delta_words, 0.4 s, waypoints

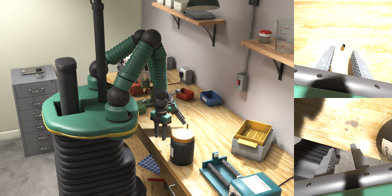R 77 992 1617, 0 100 0, 78 0 -63, 37. L 221 997 1814, 57 82 4, 7 1 -100, 40. Base. Camera 1964, 0 42 91, 100 0 0

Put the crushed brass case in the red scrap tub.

R right 0 L right 33 down 40 away 2 tipaway 0 B500500500
